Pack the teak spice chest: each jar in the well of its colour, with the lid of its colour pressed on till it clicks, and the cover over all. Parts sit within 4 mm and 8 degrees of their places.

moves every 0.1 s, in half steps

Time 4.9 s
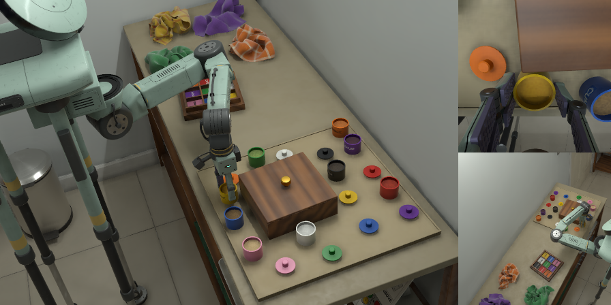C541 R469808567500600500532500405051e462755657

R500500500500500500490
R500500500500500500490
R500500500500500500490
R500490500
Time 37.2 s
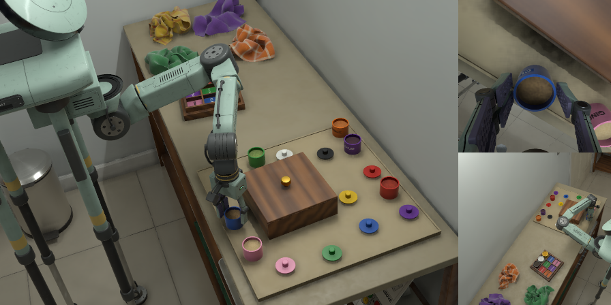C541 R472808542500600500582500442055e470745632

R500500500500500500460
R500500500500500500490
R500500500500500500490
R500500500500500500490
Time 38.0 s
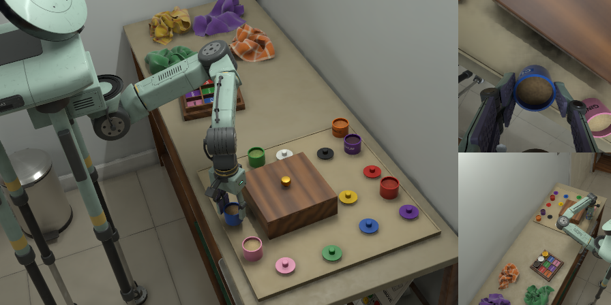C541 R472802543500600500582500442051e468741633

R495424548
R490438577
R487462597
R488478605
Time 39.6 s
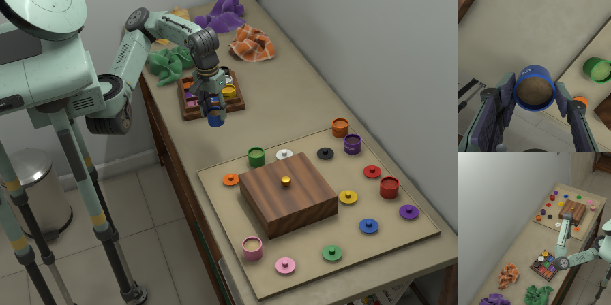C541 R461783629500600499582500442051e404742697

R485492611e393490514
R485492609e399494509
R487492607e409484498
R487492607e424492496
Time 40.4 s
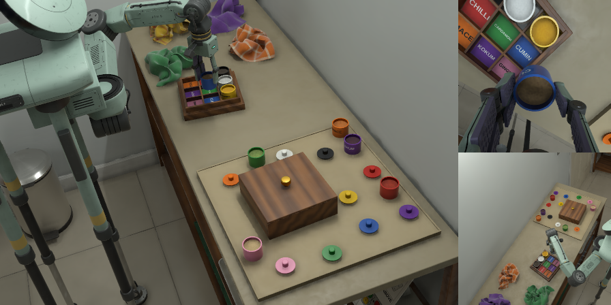C541 R455781674500600499582500442051e369741697

R496552554e479534507
R498546524e489524504
R501528504
R502512498
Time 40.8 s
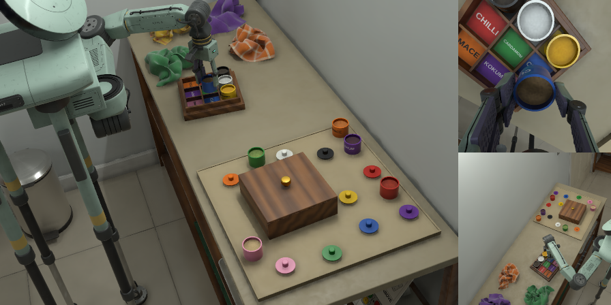C541 R454791684500600500582500442051e366746698

R500504498
hold
hold
R500516500
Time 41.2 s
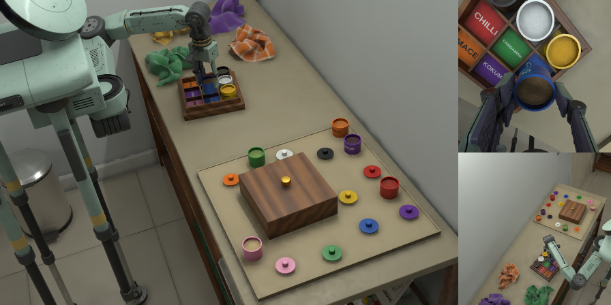C541 R454792684500600500582500442051e366746698

R500534500
R500548500
R500552500
R500540500
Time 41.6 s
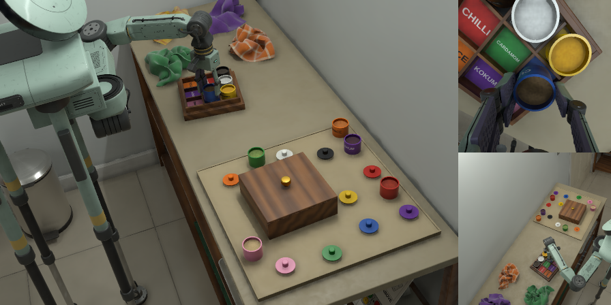C541 R454802684500600500582500442051e366752700

R500520500
R500508500
hold
hold
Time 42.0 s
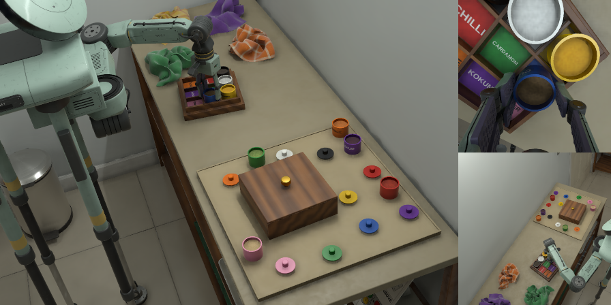C541 R454805684500600500582500442051e366753700

R500500500500500500512
hold
hold
hold
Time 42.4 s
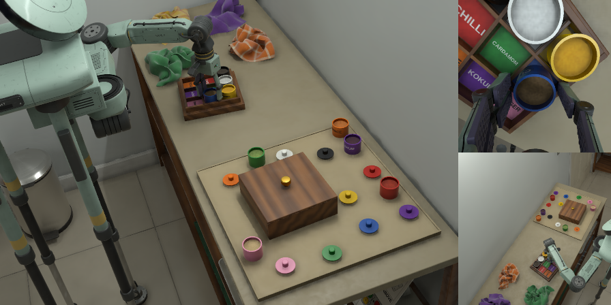C541 R454805684500600500582500442063e366753700

hold
hold
R500482500500500500506
R503460496e503474496
R512442476e517460497
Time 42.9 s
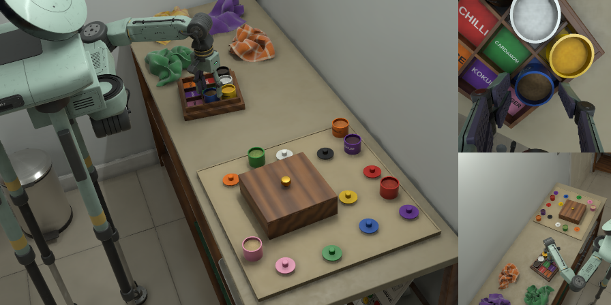C541 R454801683500600500582500442067e366751699

R522434451e535456497
R531450428e551460498
R540472411e567466498
R543488404e575472498
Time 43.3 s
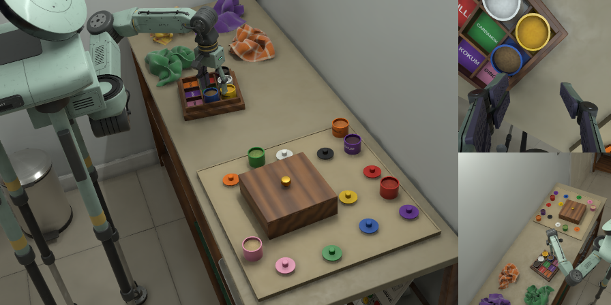C541 R461790669500600500582500442069e377742699

R544498402e582476495
R544502400e584476491
R546502402e587476485
R543502404e588478479
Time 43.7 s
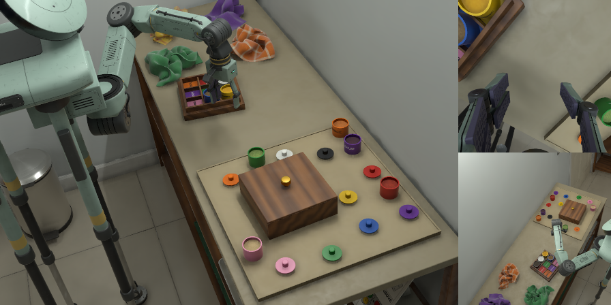C541 R470789647500600501582501442069e396736696

R544502402e598500479
R546504402e605518478
R546504400e603508465
R544506400e594490454
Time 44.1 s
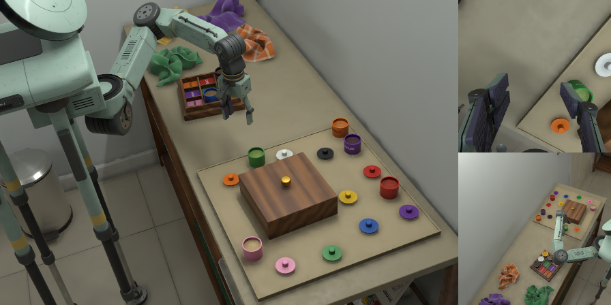C541 R480790625499600500582501442069e419736690

R543510404e594508454
R540520413e592532458
R534532424
R521536455
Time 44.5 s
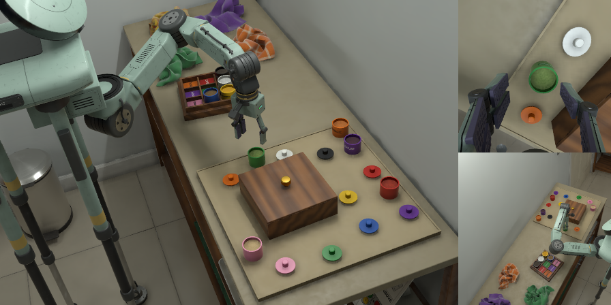C541 R489795605499600500582501442069e438739679

R508532485
R500520500
hold
hold
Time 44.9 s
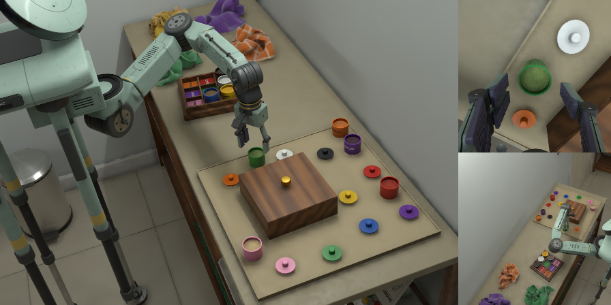C541 R490799603500600500582500442069e440741679

hold
R502512502
R503526505
R502534502
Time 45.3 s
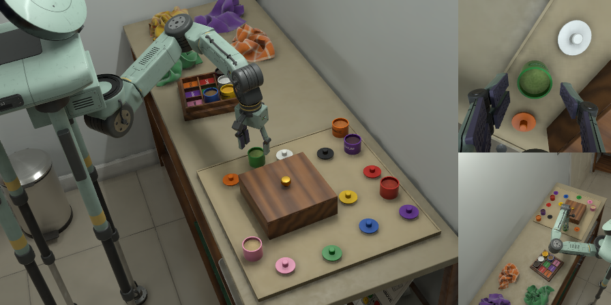C541 R490802604500600500582500442069e440743679

R500536500
R500528500
R500516500
R500506500
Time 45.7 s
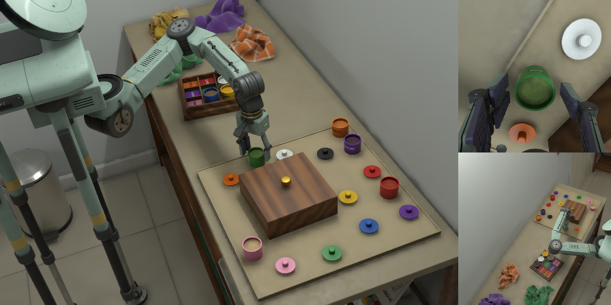C541 R490808604500600500582500442069e441746680

hold
hold
R500500500500500500460
R500500500500500500460
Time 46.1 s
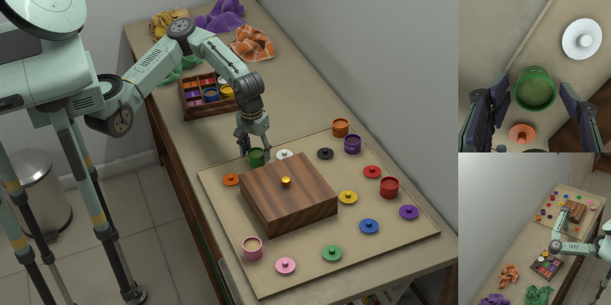C541 R490808604500600500582500442064e441746680

R500500500500500500460
R500500500500500500460
R500500500500500500460
R500500500500500500490
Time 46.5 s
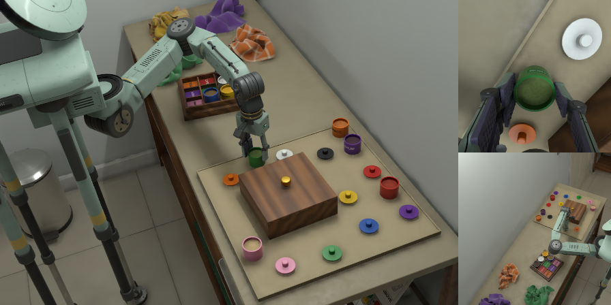C541 R490808604500600500582500442051e441746680

R500500500500500500490
R500500500500500500490
R499492504
R497476508e489486504
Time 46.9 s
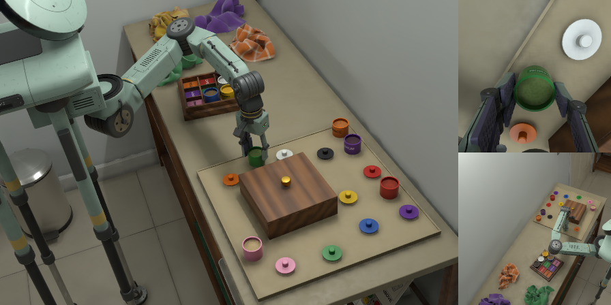C541 R490807604500600500582500442051e441746680

R487464528e469478517
R477458559
R467460584
R461468593
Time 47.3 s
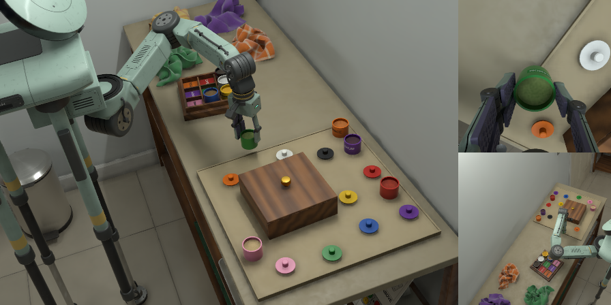C541 R484798618501600500582499442051e430743687

R461476597e410502547
R460482599e406504542
R461484595e410506534
R461482595
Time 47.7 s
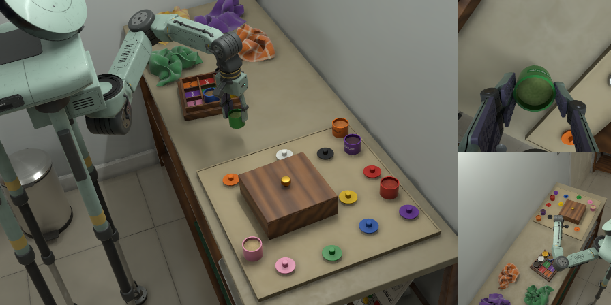C541 R476794639500600500582499442051e409744696

R461482597
R463482597
R461484597e410492508
R460482599e407470498
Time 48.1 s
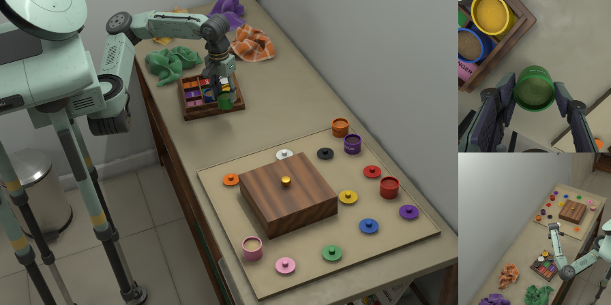C541 R467790661500600500582500442051e390746700

R461482597e420484496
R461482595e432504497
R463484597e433492491
R460486599e435478486
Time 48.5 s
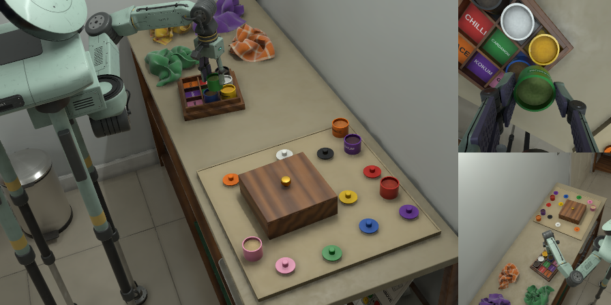C541 R458787682500600499582500442051e373744699

R461496593e447494490
R466510588e456512495
R476524563e472516498
R487530530
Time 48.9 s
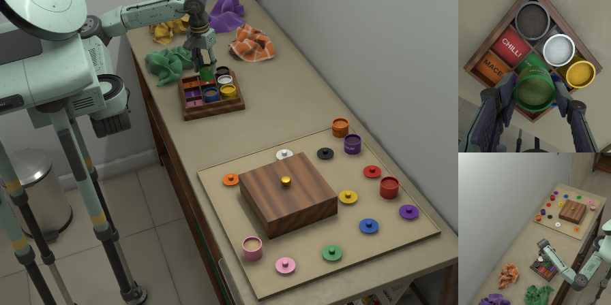C541 R452789699500600500582500442051e363745698

R497524506
hold
hold
hold
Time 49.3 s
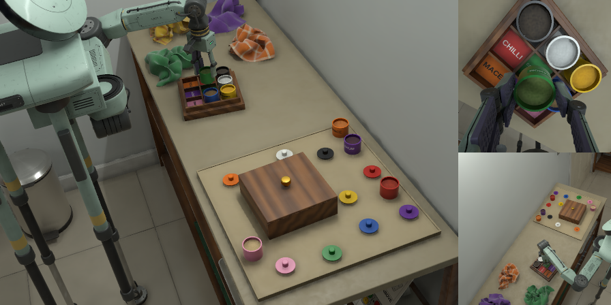C541 R452792699500600500582500442051e363746698

R500518498
R500536498
R500550500
R500554500
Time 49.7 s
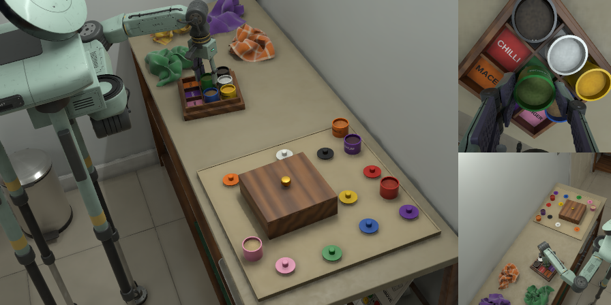C541 R452800698500600500582500442051e362750698

R500540500
R500522500e496508501
R500508500e496498499
hold
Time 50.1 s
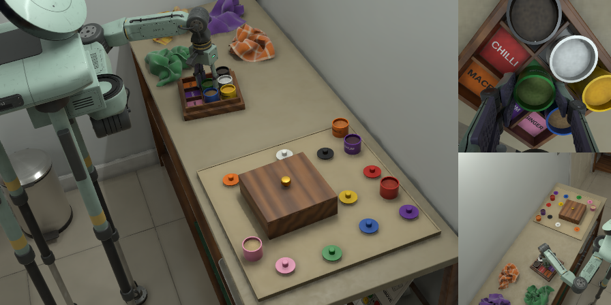C541 R452804698500600500582500442051e362753699

hold
hold
R500500500500500500512
hold
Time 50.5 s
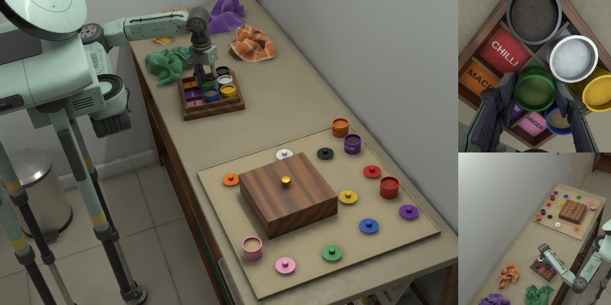C541 R452804698500600500582500442053e362753699

hold
hold
hold
hold
R500484500500500500506
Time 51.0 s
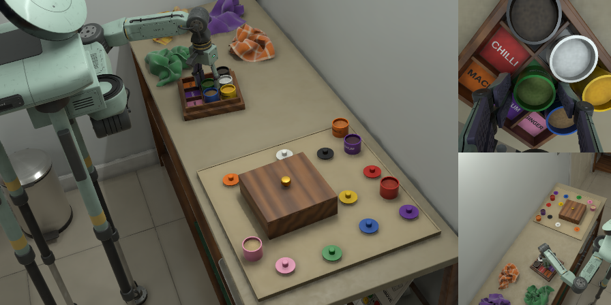C541 R452804698500600500582500442063e362753699

R502464498
R521444485
R541434468e544458501
R563450449e568458503
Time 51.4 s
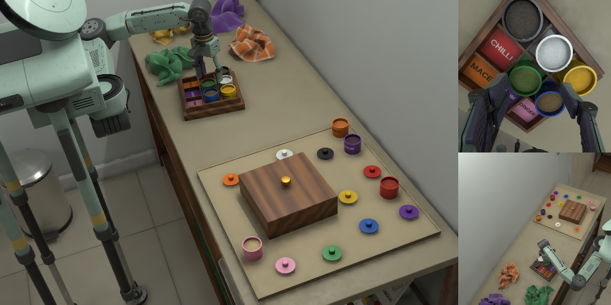C541 R456793695500600500582500442069e367747699

R576474439e580472504
R583490434e588482504
R583498434e591488500
R581502434e590490494
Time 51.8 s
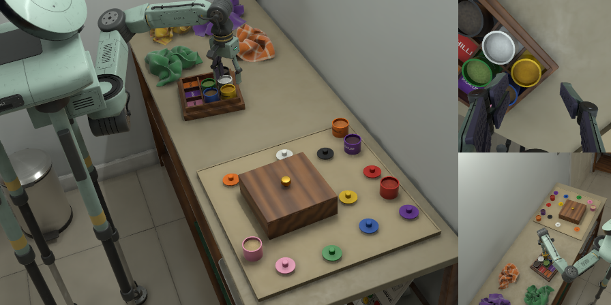C541 R473790681499600500582501442069e386742699

R583502432e593490488
R583504434e592492484
R583504434e590494480
R583504434e591498474
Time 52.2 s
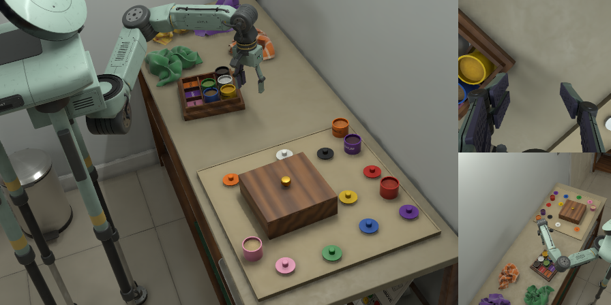C541 R490790668499600500582501442069e408740695

R581502434e588496467
R583502432
R583502434
R583504434
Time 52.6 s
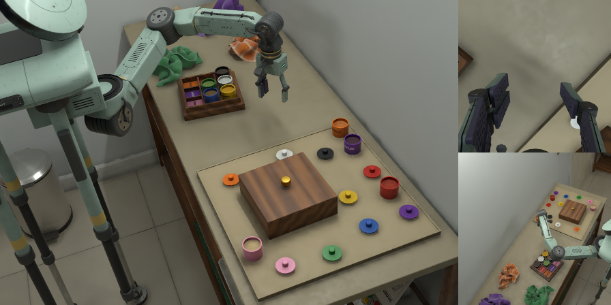C541 R510791651499600500582501442069e428740687

R583504436e579502446
R583504434e578504439
R583502434e577508433
R583504434e572508426
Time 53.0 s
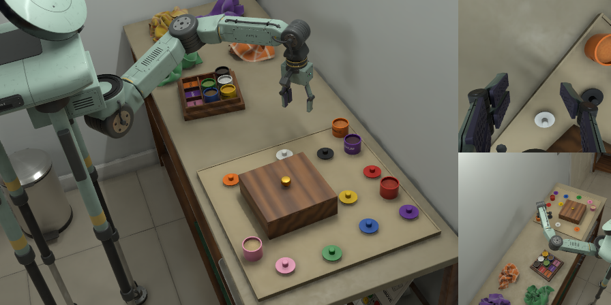C541 R528792637499600500582501442069e447741673

R583504434e572510418
R583506434e569514410
R583508436e562516400
R578514441
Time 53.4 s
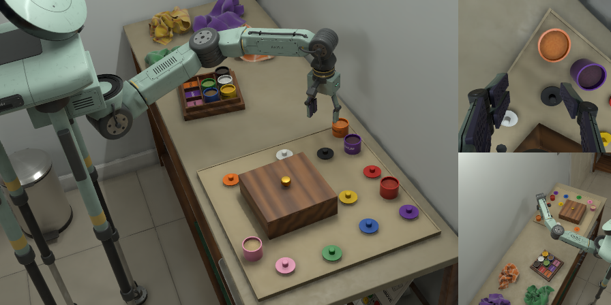C541 R546793622499600500582501442069e462744652

R569522448
R543530468
R518530489
R504518503
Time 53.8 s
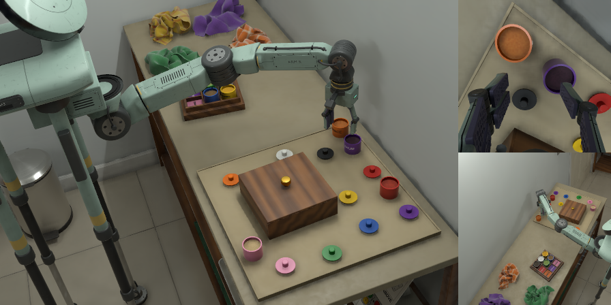C541 R556798614499600500582501442069e470749637

hold
hold
hold
hold
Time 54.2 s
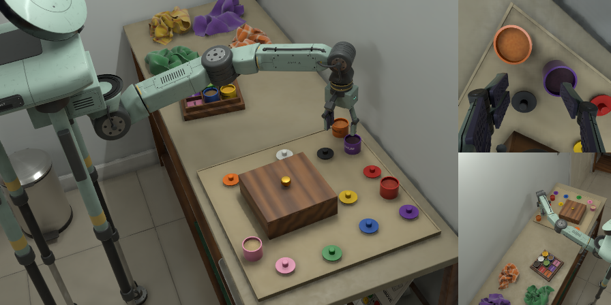C541 R556799615500600500582500442069e469749638

hold
R500500502
hold
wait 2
B500499500
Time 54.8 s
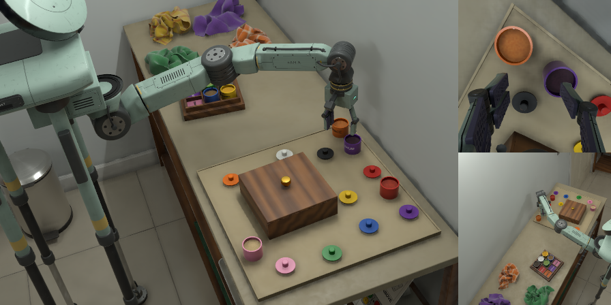C541 R556799615500600500582500442069e469749638

B500495500
B501488500
B502482500
B503477500
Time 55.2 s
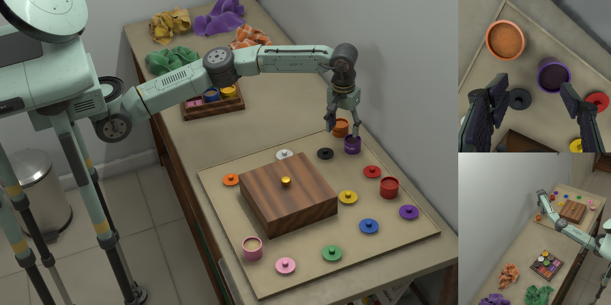C541 R558799611500600500582500442069e471749634

B503472500
B504468500
B504465500
B504462500
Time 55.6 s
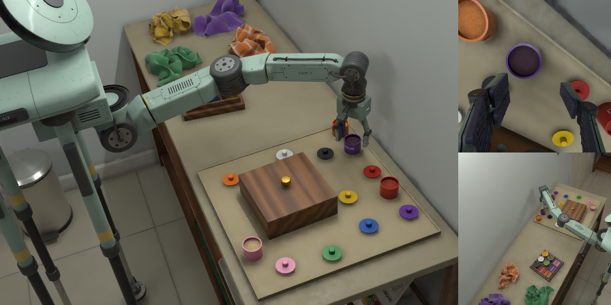C541 R563799598500600500582500442069e477749621

B504460499
B505459499
B505460500
B505460500
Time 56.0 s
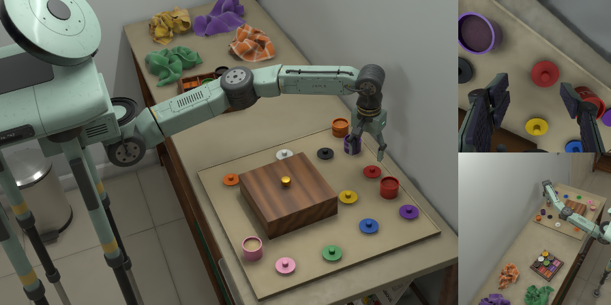C541 R570799584500600500581500442069e484749605

B504461500
B504464500
B503468500
B503472500
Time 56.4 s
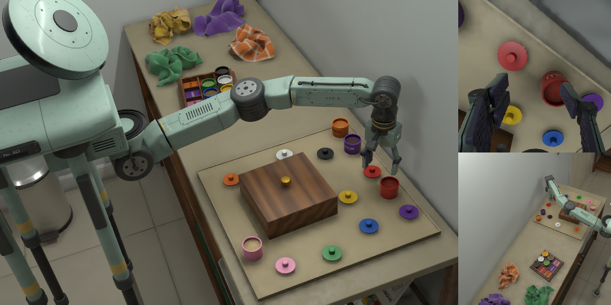C541 R578799567500600500582500442069e491749590

B502478499
B502482499
B502488500
B501494500
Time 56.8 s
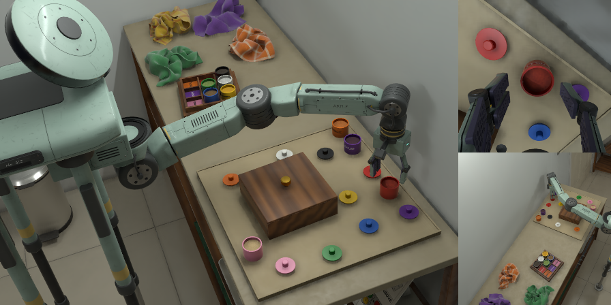C541 R581799560500600500581500442069e495749583

hold
hold
hold
hold
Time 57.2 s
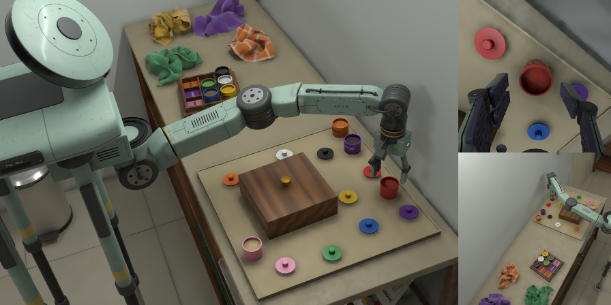C541 R581799559500600500581500442069e495749582

R502512500
R502526500
R502538500
R502538498
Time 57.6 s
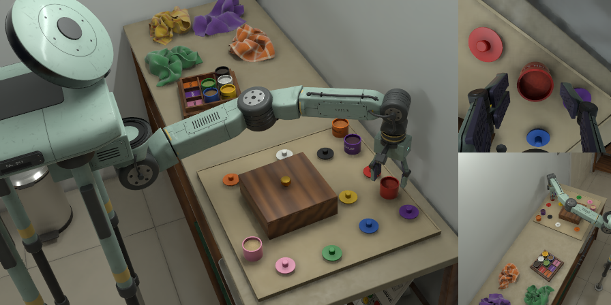C541 R582804559500600500581500442069e495752583

R500530498
R500516500
hold
hold
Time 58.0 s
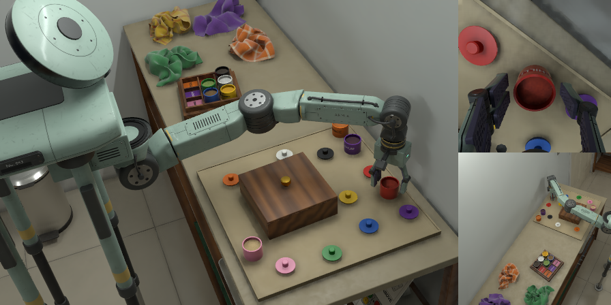C541 R582808559500600500581500442069e495754584

hold
R500500500500500500460
R500500500500500500460
R500500500500500500460
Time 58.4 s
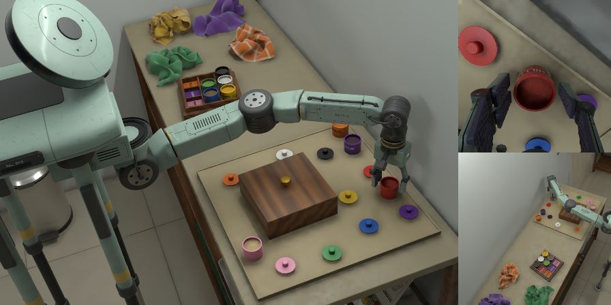C541 R582808559500600500581500442065e495754584

R500500500500500500460
R500500500500500500460
R500500500500500500490
R500500500500500500490
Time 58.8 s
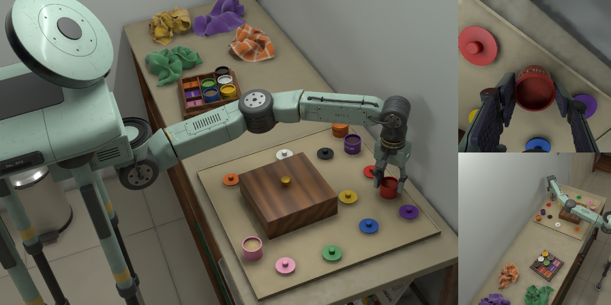C541 R582808559500600500581500442051e495754584

R500500500500500500490
R498492502
R495474505
R480460523
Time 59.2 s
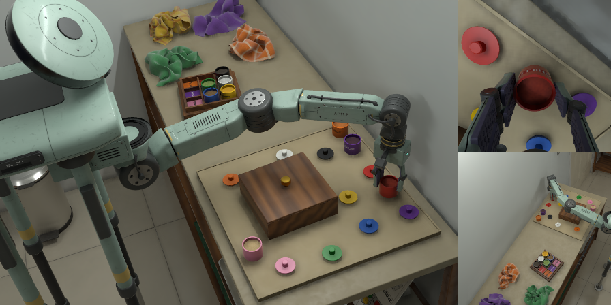C541 R581806559500600500581500442051e495753584

R456454550e464466573
R436462573e448466601
R427474580e437474604
R427486580e437486593
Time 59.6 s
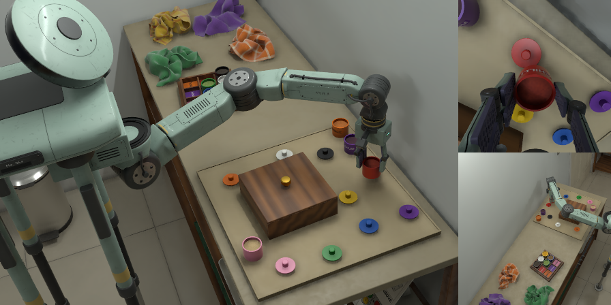C541 R569798573501600500581499442051e484747604

R425490581e430488588
R425492581e429490578
R424490583e424490573
R427492582e423492565
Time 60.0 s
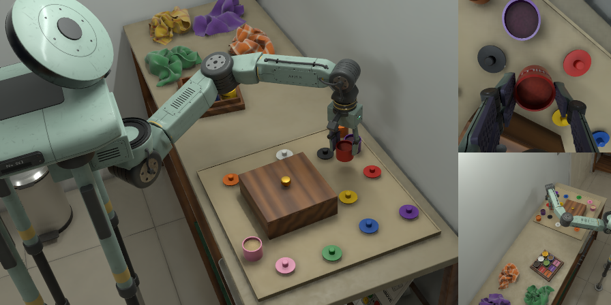C541 R553796591501600500581499442051e468744622

R427492582e422494559
R424492583e419496554
R424492585e418496548
R427492582e421498540
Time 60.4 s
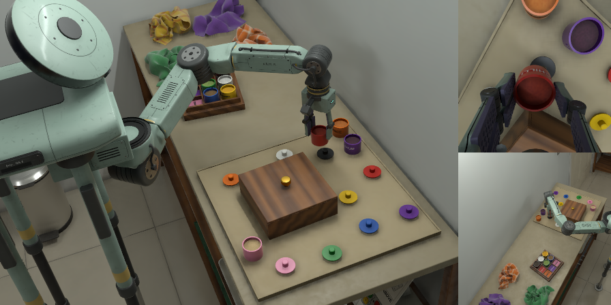C541 R537794609501600500581500442051e450743634

R424492583e418498536
R424492583e416500531
R427490582e419500526
R427492580e422500520
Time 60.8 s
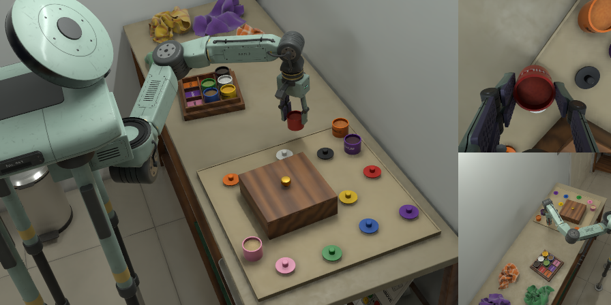C541 R520792627500600500581500442051e432743642

R427492580e425500515
R427492582e427502511
R427492582e426506509
R427492582e430506505
